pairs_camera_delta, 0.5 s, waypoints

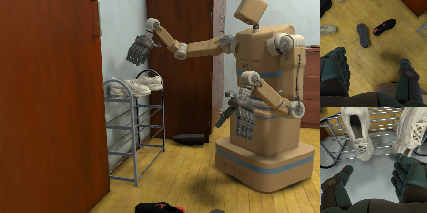R -152 -323 1985, -40 88 26, -38 10 -92, 126, tips 0 -78 180, 43 74 184, 14 74 184, -14 74 184, -43 74 184. L 358 108 1425, -35 94 -1, -49 -18 85, 156, tips 0 97 180, 43 -93 183, 14 -93 183, -14 -93 183, -43 -93 183. Camera 894, -2 -98 -22

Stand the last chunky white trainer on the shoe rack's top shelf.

R: position x=-9 y=-29 z=-15 rotation rx=-1.4 ry=+0.4 rz=+3.8 grip=+1 thumb thumb_x=+0 thumb_y=+0 thumb_z=+0 index index_x=+0 index_y=+0 index_z=+0 middle middle_x=+0 middle_y=+0 middle_z=+0 ring ring_x=+0 ring_y=+0 ring_z=+0 little little_x=+0 little_y=+0 little_z=+0 | L: position x=+0 y=+0 z=+0 rotation rx=+0.1 ry=+0.0 rz=+0.0
